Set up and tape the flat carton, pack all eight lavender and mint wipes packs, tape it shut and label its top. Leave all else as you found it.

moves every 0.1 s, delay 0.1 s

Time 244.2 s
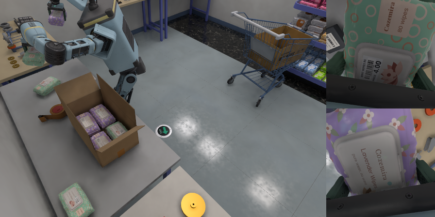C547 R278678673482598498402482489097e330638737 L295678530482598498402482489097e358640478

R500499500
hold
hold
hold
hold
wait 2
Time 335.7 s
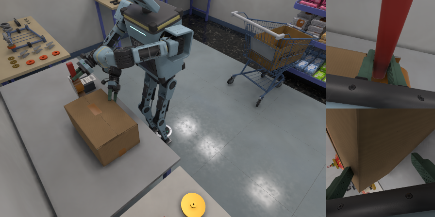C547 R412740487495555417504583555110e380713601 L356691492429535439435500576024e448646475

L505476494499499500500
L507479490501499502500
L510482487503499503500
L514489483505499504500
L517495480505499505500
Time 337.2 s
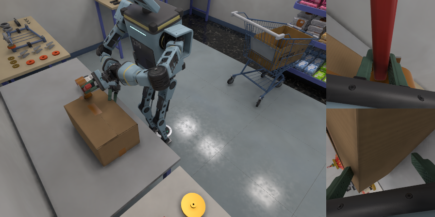C547 R412740487494555417504583555110e380713601 L389689453415526455450436558026e499655438

L532511464510499509500e552514494
L532512463509499509500e551513497
L532511462508500508500
L533511461507500506500
L534511461505499505500
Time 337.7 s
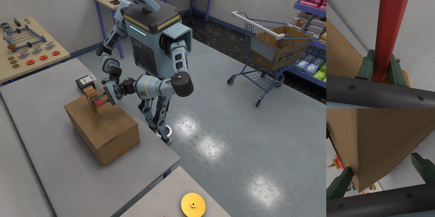C547 R412740487494555417504583555110e380713601 L407695433410520460463418544024e527661437

L533511461505499504500
L533512461504499504500
L533512461504499504500
L533512461504498504500e525502509
L531511462503498504500e520502508
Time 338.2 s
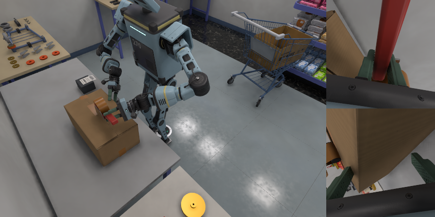C547 R412740487494555417504583555110e380713601 L425701412409515462472410532023e547664442

L529510464503499504500e517505508
L527510467503499503500
L525509469502498503500
L525509469502498503500
L526509467502498504500
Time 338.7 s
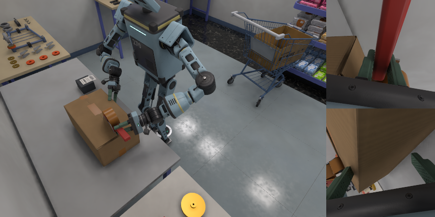C547 R412740487494556417504583555110e380713601 L440706396408511463479405524023e554666446

L527509466503499504500
L529510463503499504500
L530511463504499504500
L529511464504498504500
L527511465504498504500
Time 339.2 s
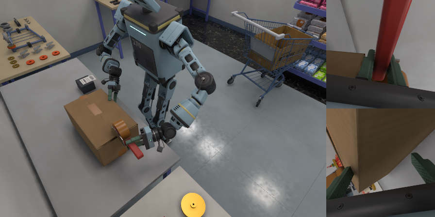C547 R412740487494555417504583555110e380713601 L456712377407506465488402514023e551667445

L527512466504498504500
L524512469503498503500
L514515481501498501500
L501514496
L492512507
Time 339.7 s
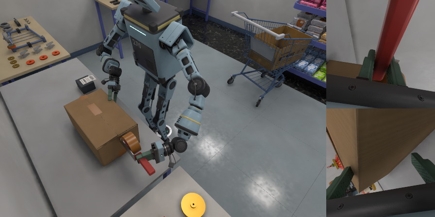C547 R412740487494555417504583555110e380713602 L466719365407504464492401508022e544674443

L490510511
L493513508501500501500
L496518504
L495522504
L497520501
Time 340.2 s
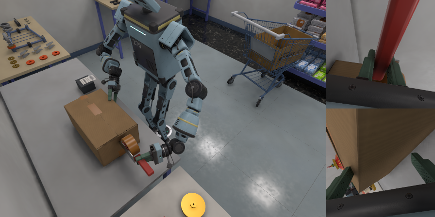C547 R412740487494555417504583555110e380713602 L465729368407504463492401509022e540679444

L505512492
L516502481
L521490475
L519479477500499500500
L515466481498499499500
